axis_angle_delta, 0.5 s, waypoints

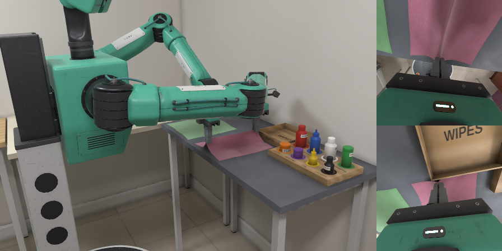R 718 -30 46, -1 -1 -100, -2 -100 1, 3. L 488 -23 46, 0 1 -100, -3 -100 -1, 2. Base. Camera -132 -1101 546, 42 85 -33, 89 -46 -5

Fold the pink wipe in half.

right position: -0.1 1.9 9.6; rotation: 0.06 -0.03 1.00 1.1; gripper: 0.5
left position: 0.0 1.3 9.4; rotation: 0.05 0.24 0.97 1.2; gripper: 0.1
base: 0.0 0.0 0.0
